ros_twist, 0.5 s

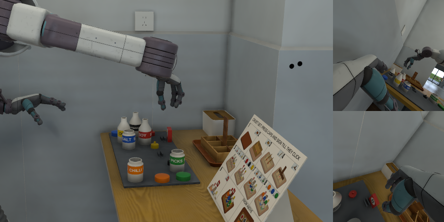R 764 -199 180, 4 0 -100, 100 -3 4, 42, tips 21 27 153, 34 89 154, 9 89 154. L 373 115 140, 35 -85 -38, -92 -25 -29, 119, tips 21 14 152, 30 -130 154, 6 -130 154. Base. Camera -662 -1641 672, 68 69 -25, 72 -69 2

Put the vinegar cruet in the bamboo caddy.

right_twist: {linear: {x: -0.077, y: 0.216, z: -0.013}, angular: {x: -0.02, y: -0.01, z: 0.49}}
right_gripper: {position: 0.042}
right_thumb: {thumb_x: 0.000, thumb_y: 0.000, thumb_z: 0.000}
right_index: {index_x: 0.000, index_y: 0.000, index_z: 0.000}
right_middle: {middle_x: 0.000, middle_y: 0.000, middle_z: 0.000}
left_twist: {linear: {x: 0.000, y: 0.000, z: 0.000}, angular: {x: 0.00, y: 0.00, z: 0.00}}
left_gripper: {position: 0.119}
left_thumb: {thumb_x: 0.000, thumb_y: 0.000, thumb_z: 0.000}
left_index: {index_x: 0.000, index_y: 0.000, index_z: 0.000}
left_middle: {middle_x: 0.000, middle_y: 0.000, middle_z: 0.000}
cmd_vel: {linear: {x: 0.000, y: 0.000}, angular: {z: 0.000}}
